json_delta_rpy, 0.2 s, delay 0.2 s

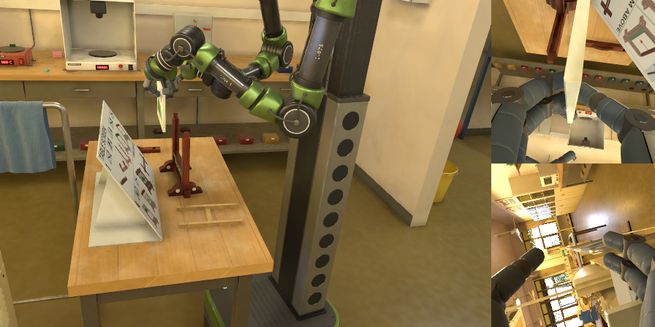R 393 -279 359, 81 -55 -22, -13 20 -97, 57, tips 0 -38 146, 12 37 147, -12 37 147. L 416 -119 328, -15 -61 -78, 98 -17 -6, 2, tips 0 10 144, 12 -9 146, -12 -9 146. Base. Camera 704 1096 721, -39 -81 -45, -91 40 8

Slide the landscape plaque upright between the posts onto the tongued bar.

{"right": {"position": {"x": 5.7, "y": -36.2, "z": 17.5}, "rotation": {"roll": 1.8, "pitch": 0.9, "yaw": -6.9}, "grip": 0.36, "thumb": {"thumb_x": 0.0, "thumb_y": -2.6, "thumb_z": 1.7}, "index": {"index_x": 0.0, "index_y": 1.5, "index_z": 1.0}, "middle": {"middle_x": 0.0, "middle_y": 0.8, "middle_z": 0.9}}, "left": {"position": {"x": -2.7, "y": 0.1, "z": 0.8}, "grip": 0.00}}
